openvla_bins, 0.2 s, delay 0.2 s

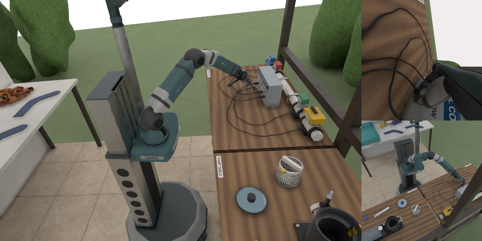R 464 -218 1476, 68 64 35, 17 -61 78, 4, tips 15 32 125, 16 58 126, 7 45 63. Base. Camera 839, -11 -78 -61

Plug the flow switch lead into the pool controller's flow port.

131 128 128 126 128 128 0 128 128 128 128 128 128 128 128 128 128 128 128
